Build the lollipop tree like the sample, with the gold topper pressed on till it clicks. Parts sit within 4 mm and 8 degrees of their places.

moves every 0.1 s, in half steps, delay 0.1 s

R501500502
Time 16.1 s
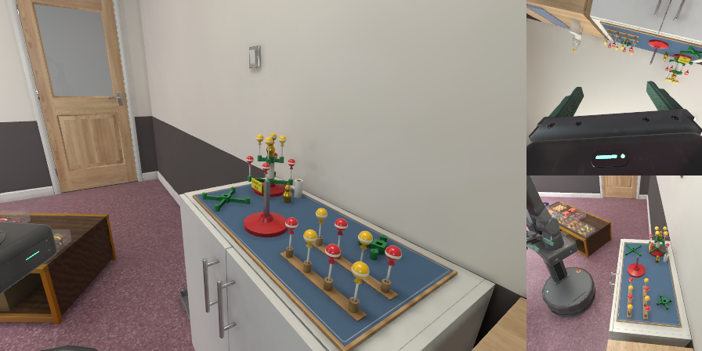C519 R405530325594523524468537587110e346431352

B504503500
B514512500
B526522500
B533527499
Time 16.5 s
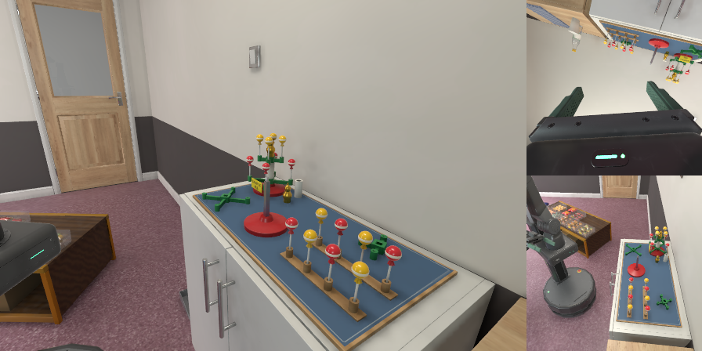C519 R408530328594523524469537587110e348431354

B532526499
B524519500
B511509500
hold
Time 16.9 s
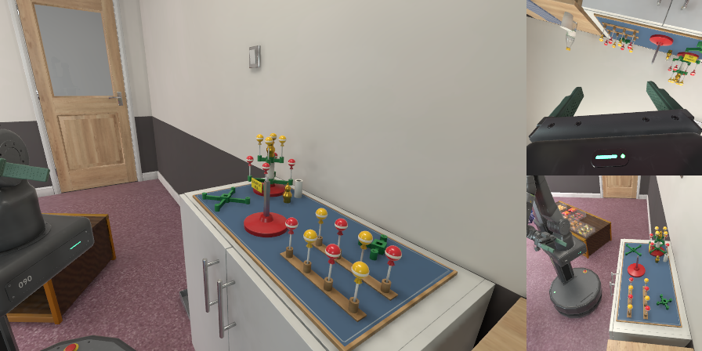C519 R423530337594524524468538587110e362431363

hold
hold
hold
hold
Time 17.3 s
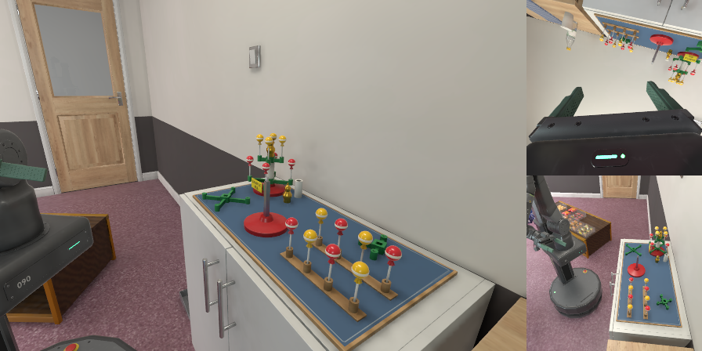C519 R422530336594523524469537587110e362431363

hold
R502502504501498502500
R501504508501496502500
R503506512502494504500
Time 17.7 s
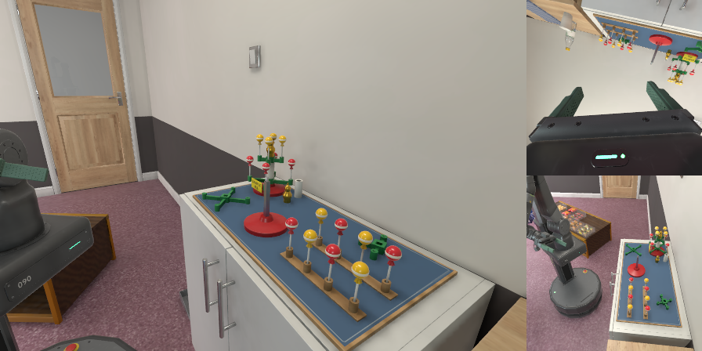C519 R422530337594524525467537587110e363431363

R504508516502490506500
R504510520501488508500
R504514524503486512500
R503516529502482514500
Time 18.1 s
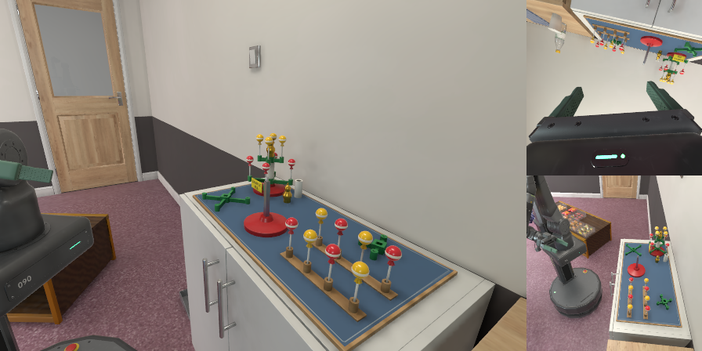C519 R422532340591528532460534585110e364431362

R504518531502480514500
R503520533502478516500
R501522534501476519500
R500524537499474520500
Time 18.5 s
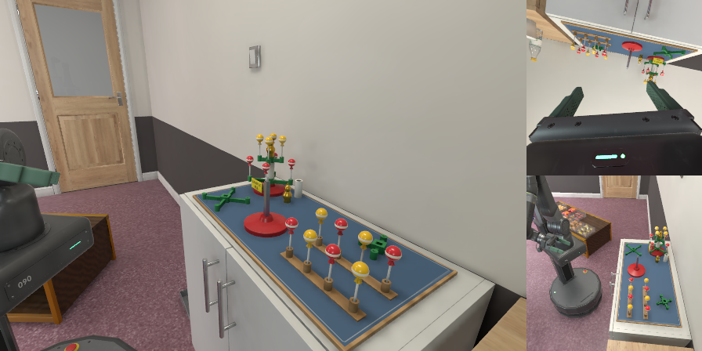C519 R423536347581537546443527578110e366431363

R496526538498472522500
R495526535497472525500
R494526533495470524500
R493528531493468525500
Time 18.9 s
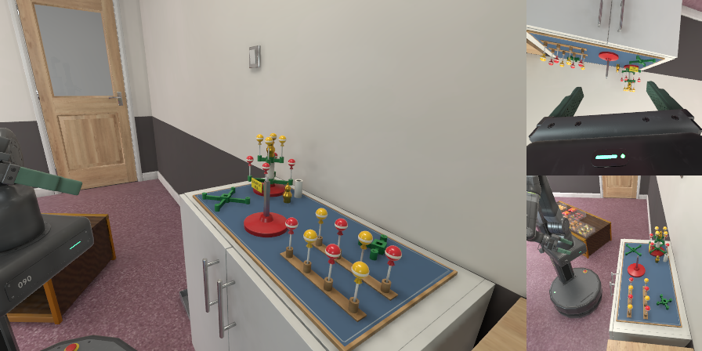C519 R422542354562550560425517564110e369431364

R493528529489468526500
R495526524485468528500
R496524521483468527500
R499522518480468525500
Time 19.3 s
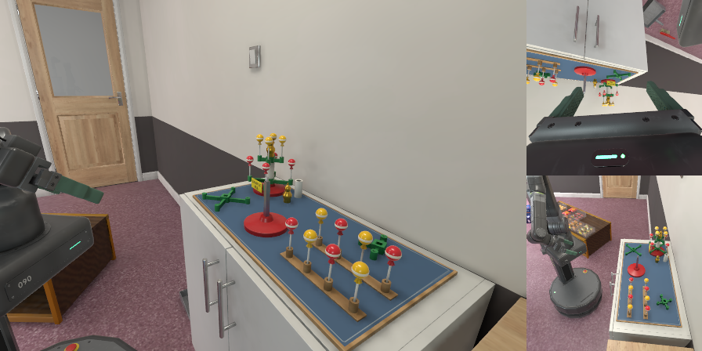C519 R421548360535565567410505543110e372431365

R501520513478468524500
R504520509475468523500
R509518507473468520500
R516516507470466517500
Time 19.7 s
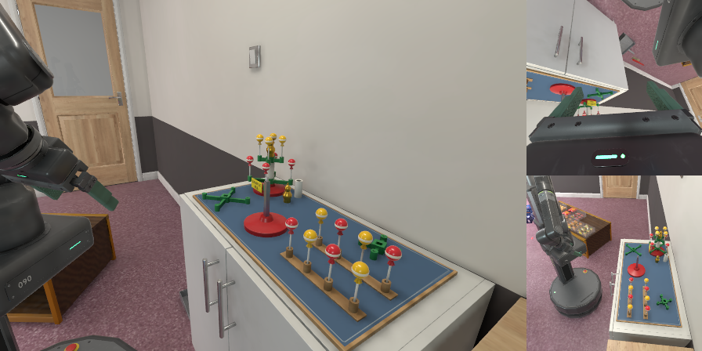C519 R422552362507580560402493520110e376432368

R521514504467466516500
R526512505466466512500
R531512507464466508500
R537510511463464504500
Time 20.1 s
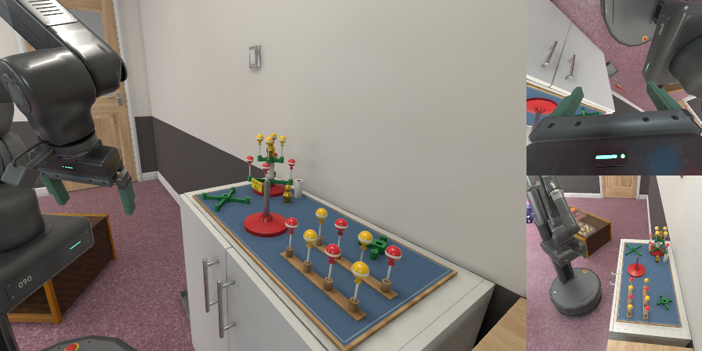C519 R427555363485591538401485498110e381432372

R543508515464464502500
R549504519466464497500
R555502527466462492500
R560498536468462490500
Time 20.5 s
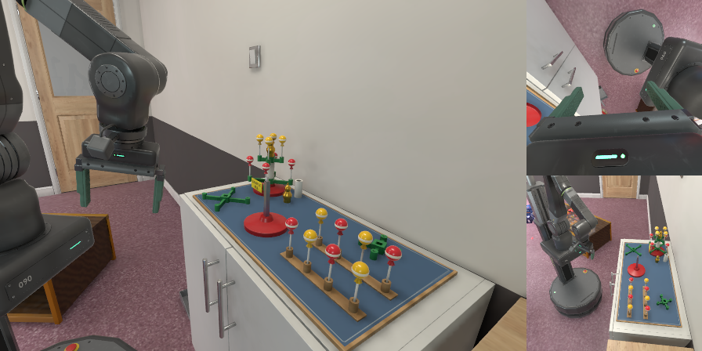C519 R437557366479597507405481476110e386433378

R562494546469462487500
R564492556472462484500
R562490567475462482500
R559486575479462481500
